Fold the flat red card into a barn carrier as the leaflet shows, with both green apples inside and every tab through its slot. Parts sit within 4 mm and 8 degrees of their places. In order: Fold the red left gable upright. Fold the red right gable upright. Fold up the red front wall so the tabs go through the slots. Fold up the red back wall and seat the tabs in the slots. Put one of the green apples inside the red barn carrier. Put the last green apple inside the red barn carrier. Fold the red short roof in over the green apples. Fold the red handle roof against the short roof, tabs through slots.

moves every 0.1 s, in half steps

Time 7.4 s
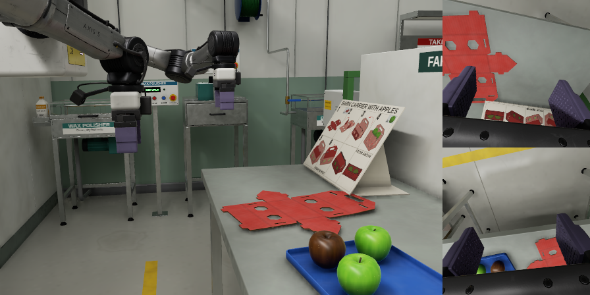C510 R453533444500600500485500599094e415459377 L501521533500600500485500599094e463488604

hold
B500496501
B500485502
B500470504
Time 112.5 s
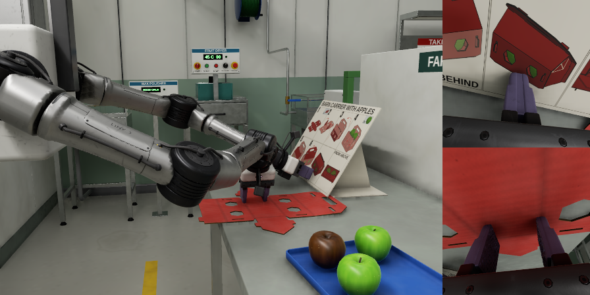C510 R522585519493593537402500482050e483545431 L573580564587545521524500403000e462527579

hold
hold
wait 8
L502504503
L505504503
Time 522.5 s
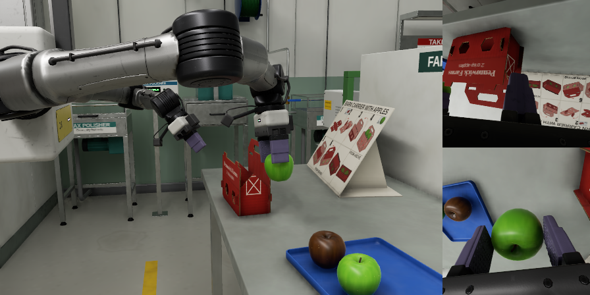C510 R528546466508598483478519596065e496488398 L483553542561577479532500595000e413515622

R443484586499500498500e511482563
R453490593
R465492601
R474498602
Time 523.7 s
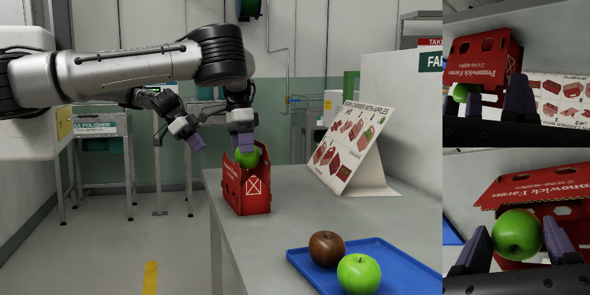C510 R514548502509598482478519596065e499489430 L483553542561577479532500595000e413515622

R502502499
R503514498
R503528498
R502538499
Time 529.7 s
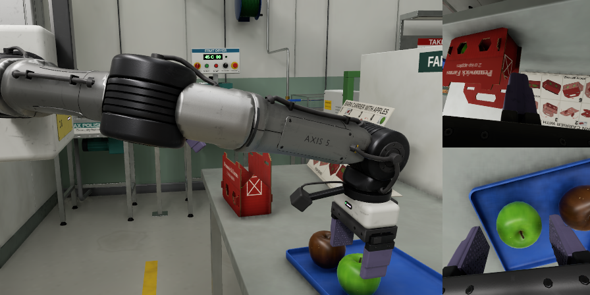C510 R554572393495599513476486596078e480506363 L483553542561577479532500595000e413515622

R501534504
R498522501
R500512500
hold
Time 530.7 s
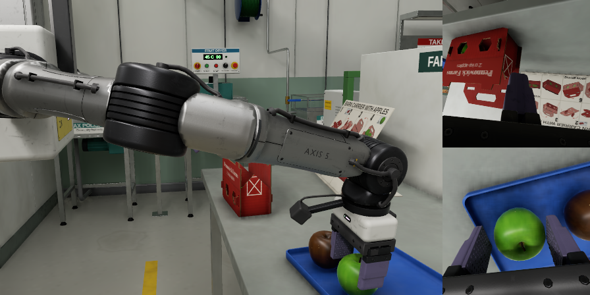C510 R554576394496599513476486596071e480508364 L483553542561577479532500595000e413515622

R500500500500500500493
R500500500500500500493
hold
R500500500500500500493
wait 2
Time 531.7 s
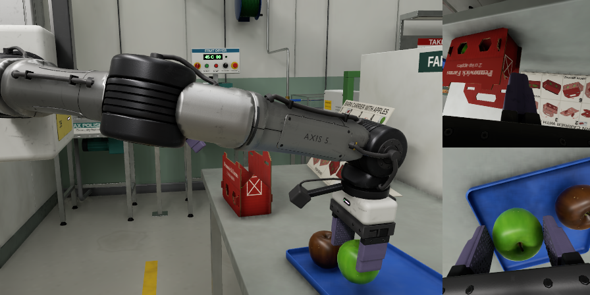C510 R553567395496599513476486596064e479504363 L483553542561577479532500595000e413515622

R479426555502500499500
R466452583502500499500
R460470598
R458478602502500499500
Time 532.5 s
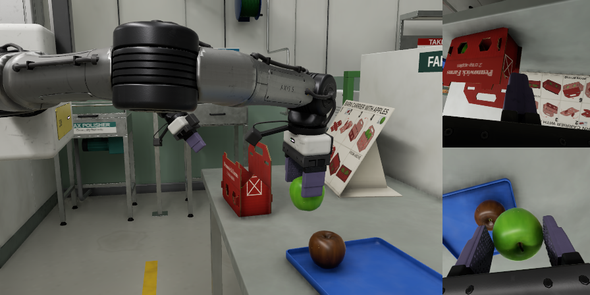C510 R538551432498599514476487596064e482496367 L483553542561577479532500595000e413515622

R458480602502500499500
R458478602
R460480601500500497500e528486549
R460482601e530482558
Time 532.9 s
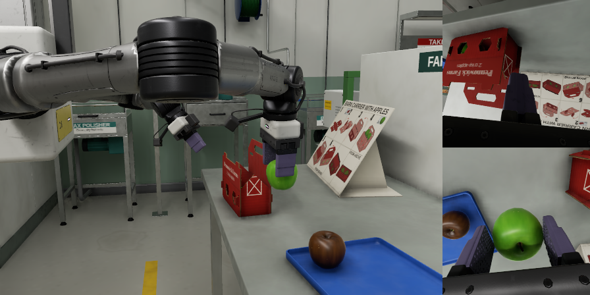C510 R530547451499599514476486596064e488493376 L483553542561577479532500595000e413515622

R461482602502500499500e530480563
R464486603
R468488604502500499500
R472492606
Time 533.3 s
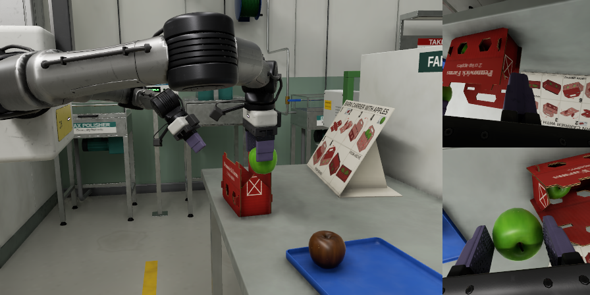C510 R521544475501599514476487596064e495490391 L483553542561577479532500595000e413515622

R473494608e525492593
R475496607e520490596
R475498607e515494600
R476498605e510502597
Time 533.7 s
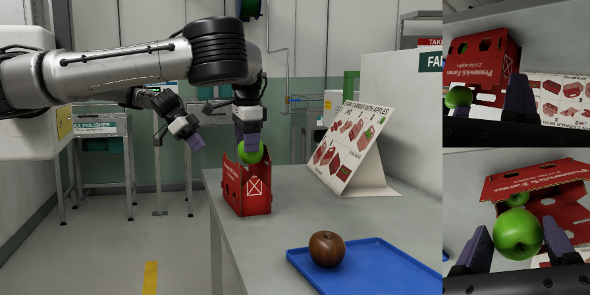C510 R515543498501599514476487596064e499489412 L483553542561577479532500595000e413515622

R478504601e505504593
R481512589e500506584
R486522554
R494528518
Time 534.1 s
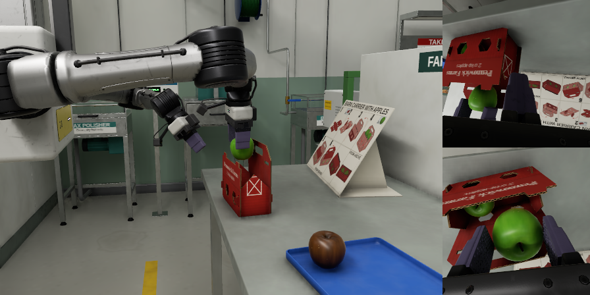C510 R511546516501599514476487596064e499491429 L483553542561577479532500595000e413515622

R500518500
hold
hold
hold
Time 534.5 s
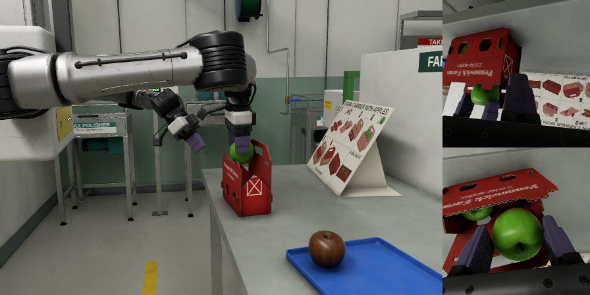C510 R511548516501599514476486596064e499492429 L483553542561577479532500595000e413515622

R500514497
R500528497
R499540498500498500500
R498542501
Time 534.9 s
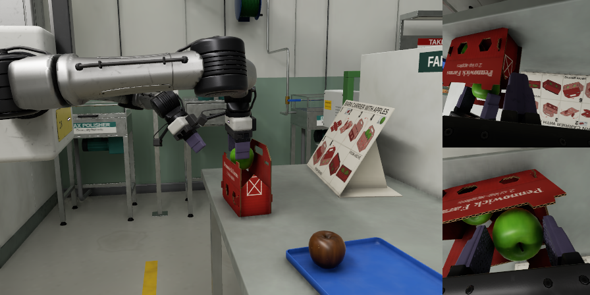C510 R511553516501599514475486596064e500495429 L483553542561577479532500595000e413515622

R500542500500500500500
R500540500
R500534500499500506500
R501530502497500510500e499518508
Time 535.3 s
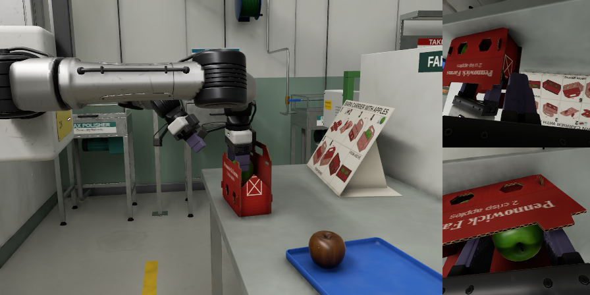C510 R511562516499599514475486596064e500501430 L483553542561577479532500595000e413515622

R501530504497500510500e498516514
R499530506498500507500
R498532507500500503500
R498534504
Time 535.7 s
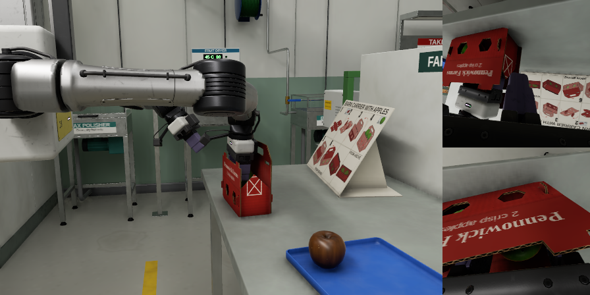C510 R511569517494599513476486596064e499505433 L483553542561577479532500595000e413515622

R498532501500500497500
R500528500
R500522500500500497500
R500516500
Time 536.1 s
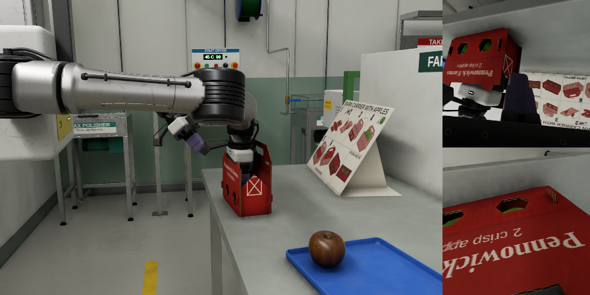C510 R510575518496599513476487596064e499508434 L483553542561577479532500595000e413515622

hold
R500506497501500502510
hold
hold
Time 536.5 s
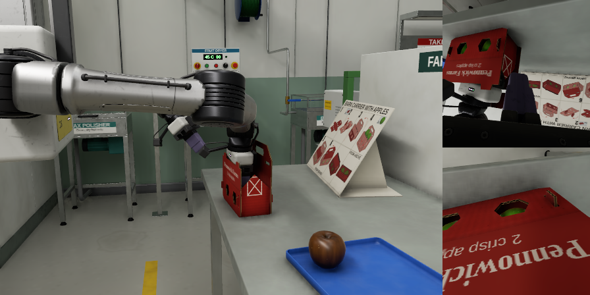C510 R510576517495599513476486596064e499509433 L483553542561577479532500595000e413515622

hold
hold
hold
R500488500
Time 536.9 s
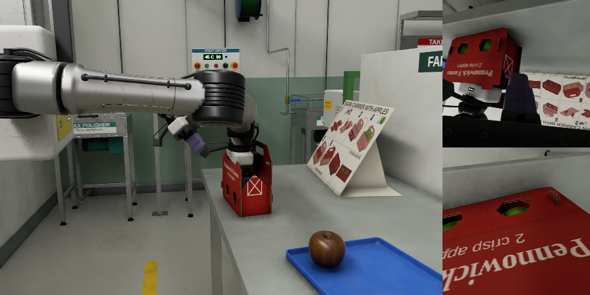C510 R510576517495599513476486596073e499509433 L483553542561577479532500595000e413515622

R500474497500500500493
R504462492499500498500
R505462483496500498500
R508476471489500496493e503470490
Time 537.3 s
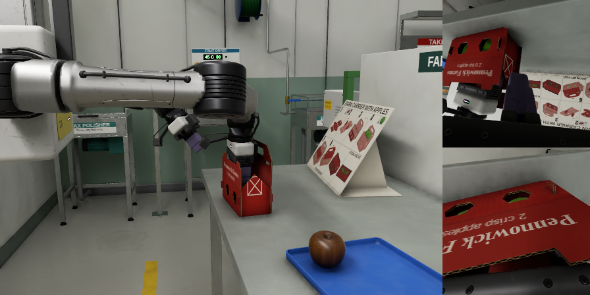C510 R511568515497599511476488596063e500505431 L483553542561577479532500595000e413515622

R511492459482500496493e502470493
R513500452479500496494e502480493
R512504450479500496500
R510506454482500496500
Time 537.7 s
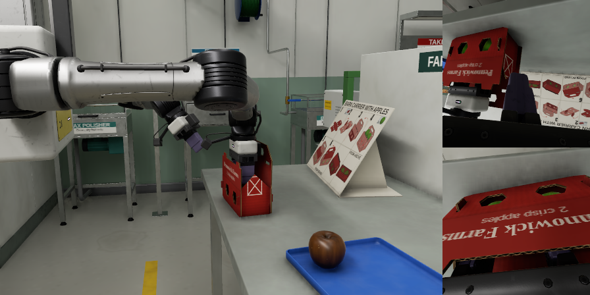C510 R514569505500600497476503597057e500500429 L483553542561577479532500595000e413515622

R509510460485500497500
R508512468
R505514478
R502516486
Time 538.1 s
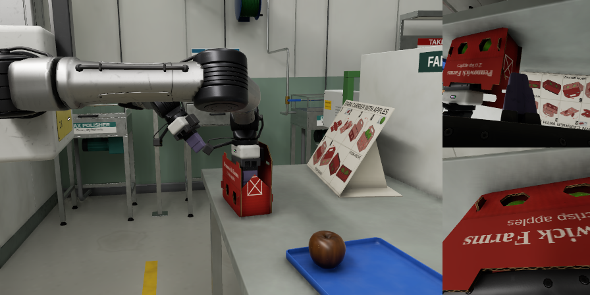C510 R515571499501600492476508597057e500501426 L483553542561577479532500595000e413515622

R501514494499500498500
R500510503
R499506506
R500506500
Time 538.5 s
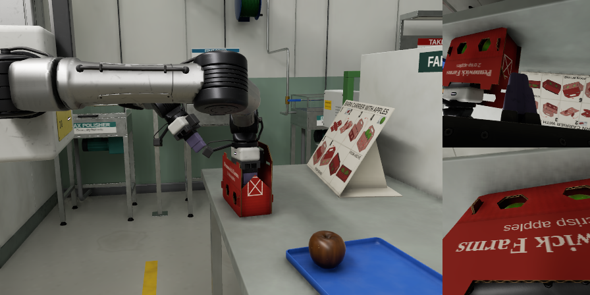C510 R515573499502600492476509597058e500501426 L483553542561577479532500595000e413515622

R501506494
hold
R499508498498500501500
R498508504
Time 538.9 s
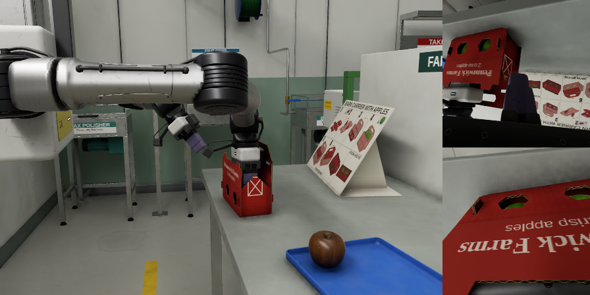C510 R515573499502600492475508597058e500502426 L483553542561577479532500595000e413515622

R498508507
hold
hold
hold
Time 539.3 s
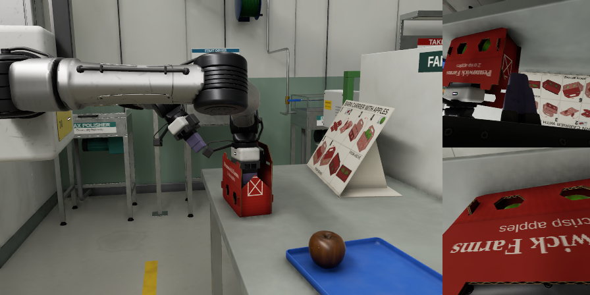C510 R515573500501600492475508597058e500502427 L483553542561577479532500595000e413515622

R499484498
R498460501e500470503
R499426506
R499406506500496500493
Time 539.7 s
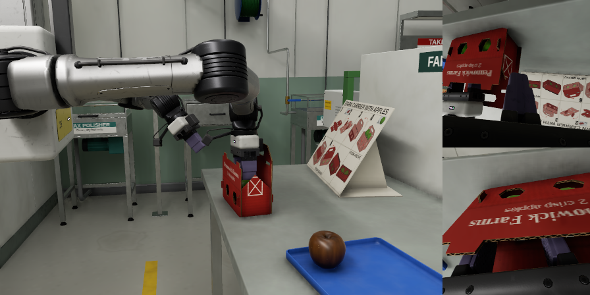C510 R515562501501600491475509596057e500497427 L483553542561577479532500595000e413515622

R500406503501480502500
R500422500501462502500
R500442497502444503493e497468490
R501458494502432503493
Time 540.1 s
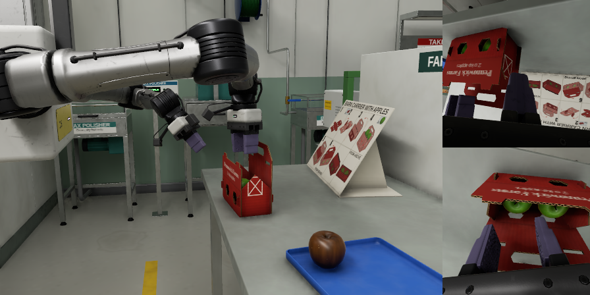C510 R515547500502600493446507584043e499488424 L483553542561577479532500595000e413515622

R504466492502426503493
R505468493501424504493
R512474496501426504493
R522482498502426503493e499498493 L502500499
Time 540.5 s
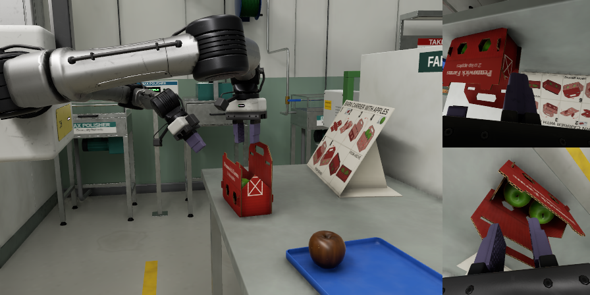C510 R517540499502600496410504543029e499487421 L483553542561577479532500595000e413515622

R534490501504426505500e500502500 L507504489
R544498504504426505500 L514510476500498500500
R547506504502426503500 L527518456
R542516505501432502500 L536526439500498500500
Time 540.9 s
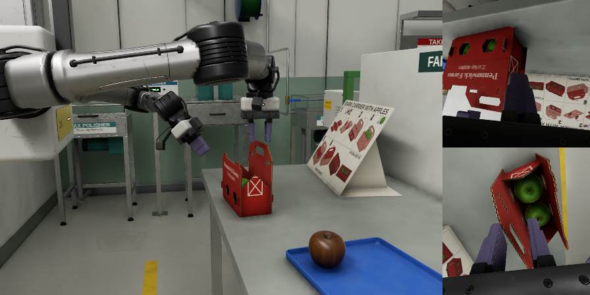C510 R526540500500600499401500490029e499489422 L487556535561577480531500595000e419517618

R528536503501454502500 L540530431
R514556502501478502500 L536526433500498500500e570526447
R503554500502492499500 L527520451500498500500e552516459
R500540500 L518512468499498498500e532510472
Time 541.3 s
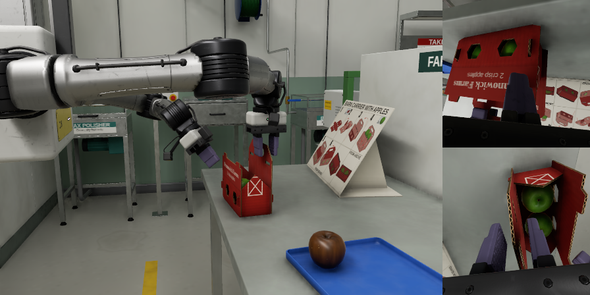C510 R528550500500600500404500474029e500496424 L494561523561577481530500595000e433523608

R500520500 L509508485e515508483
L503502495500500500500
R500500500 L500500500
hold
R500500500500500500470
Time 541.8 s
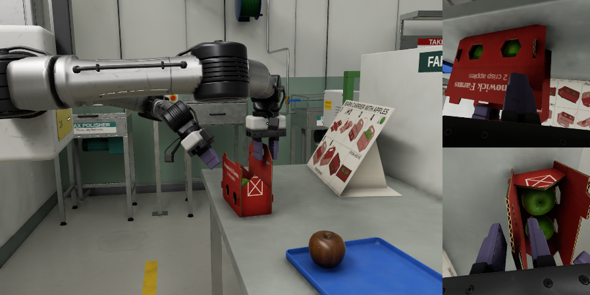C510 R528552500500600500403500474029e500497424 L495562522561577481530500595000e435524606

hold
hold
hold
hold
hold
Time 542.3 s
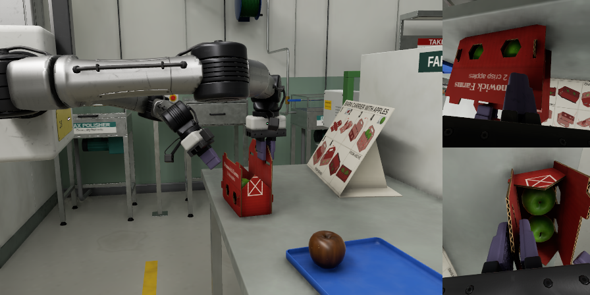C510 R528552500500600500403500474007e500497424 L495562522561577481530500595000e435524606

hold
hold
L501500502
R497500500500502500500 L508500504500502500500
